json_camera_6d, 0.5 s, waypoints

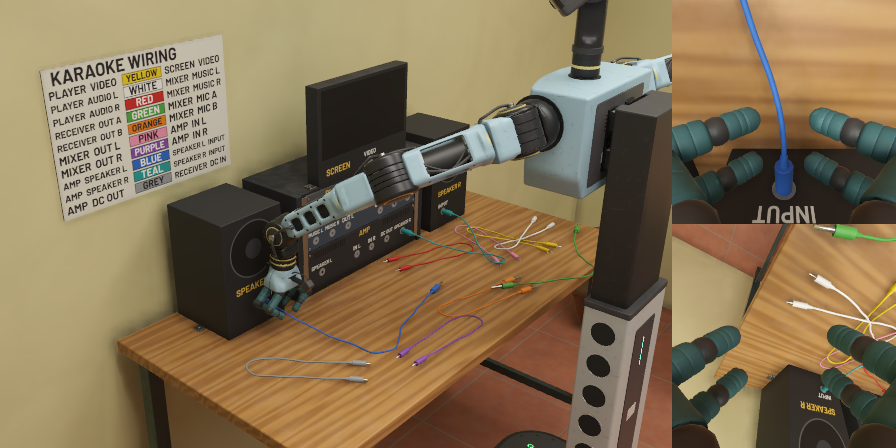R 685 -187 2385, -29 84 45, -20 41 -89, 58, tips 19 -37 119, 19 37 119, -19 37 119, -19 -36 119. L -124 212 1893, -3 89 45, -68 31 -67, 29, tips 19 23 110, 19 -22 109, -19 -23 109, -19 23 109. Base. Camera 1015, -1 -91 -41
{"right": {"position": [0.685, -0.187, 2.385], "rotation": [0.936, 0.348, -0.047, -0.197, 0.410, -0.891], "gripper": 0.058, "thumb": [0.019, -0.037, 0.119], "index": [0.019, 0.037, 0.119], "middle": [-0.019, 0.037, 0.119], "ring": [-0.019, -0.036, 0.119]}, "left": {"position": [-0.124, 0.212, 1.893], "rotation": [0.735, 0.326, -0.594, -0.677, 0.312, -0.667], "gripper": 0.029, "thumb": [0.019, 0.023, 0.110], "index": [0.019, -0.022, 0.109], "middle": [-0.019, -0.023, 0.109], "ring": [-0.019, 0.023, 0.109]}, "base": [0.000, 0.000, 0.000]}

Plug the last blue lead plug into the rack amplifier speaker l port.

{"right": {"position": [0.685, -0.187, 2.384], "rotation": [0.936, 0.348, -0.047, -0.197, 0.410, -0.891], "gripper": 0.057, "thumb": [0.019, -0.037, 0.119], "index": [0.019, 0.037, 0.119], "middle": [-0.019, 0.037, 0.119], "ring": [-0.019, -0.036, 0.119]}, "left": {"position": [-0.015, 0.165, 1.889], "rotation": [0.485, 0.397, -0.779, -0.874, 0.209, -0.438], "gripper": 0.034, "thumb": [0.019, 0.025, 0.110], "index": [0.019, -0.025, 0.109], "middle": [-0.019, -0.026, 0.110], "ring": [-0.019, 0.026, 0.110]}, "base": [0.000, 0.000, 0.000]}
